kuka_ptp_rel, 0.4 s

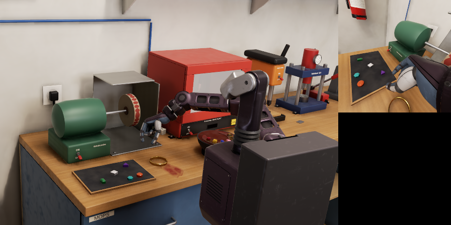R joints 104 29 -109 72 141 -47 -8, 569 4 105, -34 39 -86, 74 68 2, 16, tips 13 19 105, 13 58 106, 5 37 62, -8 34 55, -18 32 50. Torso joints 584. Base. Camera -725 710 733, 81 -49 -33, -49 -87 8

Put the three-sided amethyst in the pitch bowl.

PTP_REL {A1 -7.38, A2 -8.17, A3 1.64, A4 -6.89, A5 -0.79, A6 4.56, A7 3.12}
GRIP(15.8)
